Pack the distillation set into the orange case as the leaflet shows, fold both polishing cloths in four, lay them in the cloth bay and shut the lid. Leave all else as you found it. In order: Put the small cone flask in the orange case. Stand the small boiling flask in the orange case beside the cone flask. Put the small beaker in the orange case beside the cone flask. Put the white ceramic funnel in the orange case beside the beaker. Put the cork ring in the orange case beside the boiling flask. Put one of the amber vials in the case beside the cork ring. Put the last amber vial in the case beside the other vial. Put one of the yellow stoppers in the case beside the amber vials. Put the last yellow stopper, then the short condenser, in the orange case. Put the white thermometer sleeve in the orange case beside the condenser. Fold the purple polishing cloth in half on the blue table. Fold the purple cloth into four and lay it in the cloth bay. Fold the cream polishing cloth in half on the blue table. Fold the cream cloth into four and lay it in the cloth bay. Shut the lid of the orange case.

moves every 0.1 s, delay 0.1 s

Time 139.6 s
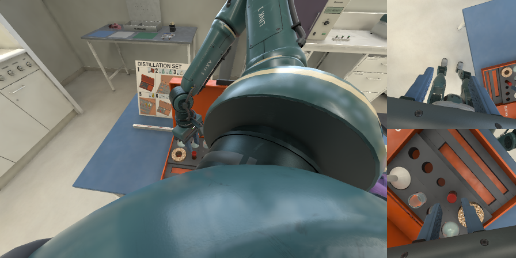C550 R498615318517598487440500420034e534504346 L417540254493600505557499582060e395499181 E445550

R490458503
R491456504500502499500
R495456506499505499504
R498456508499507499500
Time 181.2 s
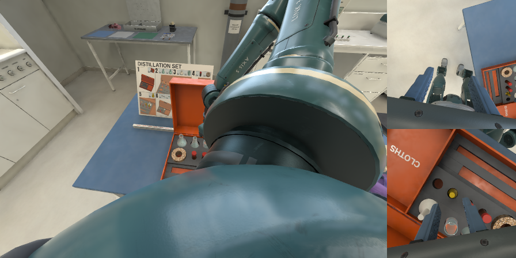C550 R520614317515597480421500438039e554500339 L417540254493600505557499582060e395499181 E445550

B486493500
B476488500
B466483500
B458478500
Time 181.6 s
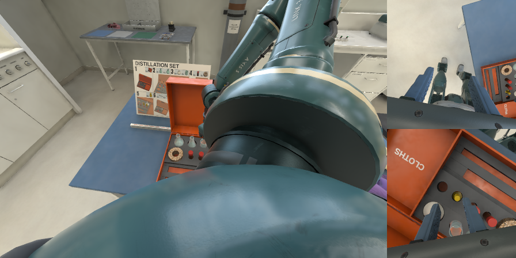C550 R521614317516597480421500438039e555500339 L417540254494600505557499582060e396499181 E445550

B451475500
B446473500
B442471500
B440469500
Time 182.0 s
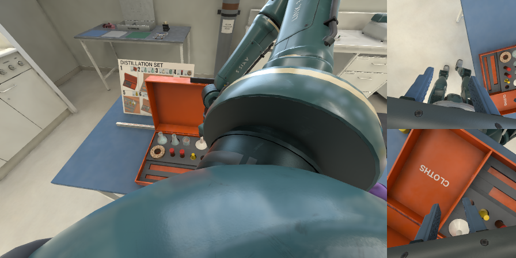C550 R520614317515597480421500438039e554500339 L417540254493600505557499582060e396499181 E445550

B439469500
B441470499
B444472499
B449474500
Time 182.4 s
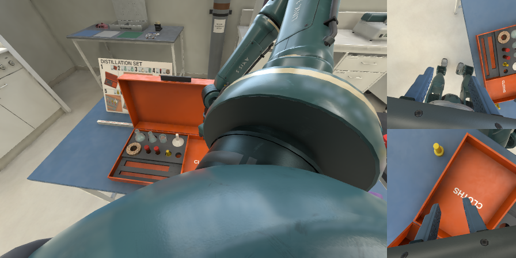C550 R520614317515597480421500438039e554500339 L417539254493600505557500582060e395499181 E445550

B455477500
B462480500
B471485500
B481490500
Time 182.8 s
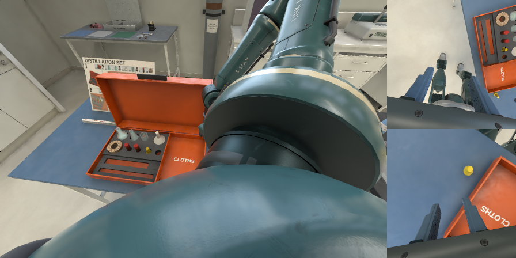C550 R520614317515597481421500438039e553500339 L417539254493600505557500582060e395499181 E445550

B491496500
hold
hold
hold
